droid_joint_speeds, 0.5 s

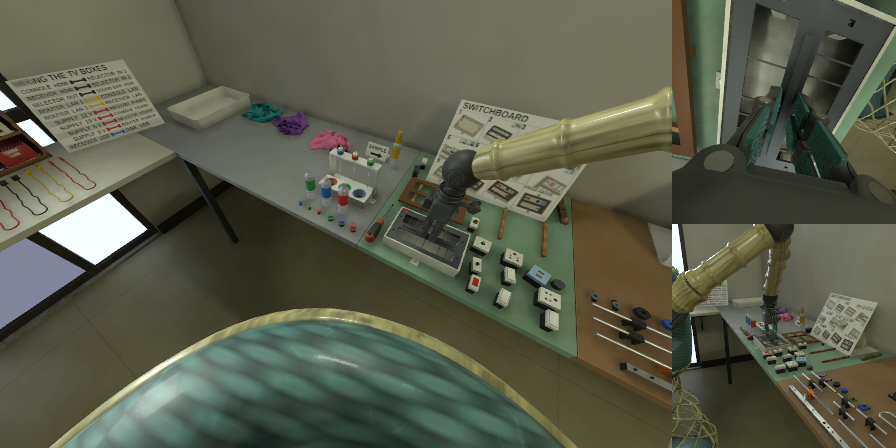R joints 132 28 36 122 -68 -48 -8, 607 -119 57, 0 0 -100, -97 24 0, 18. Torso joints 579. Base. Camera 123 23 602, 60 20 -77, 31 -95 0

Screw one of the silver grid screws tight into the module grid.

[0.10, 0.26, 0.04, -0.07, 0.09, -0.24, -0.51, 0.84, 0.000, 0.000, 0.000, 0.000]
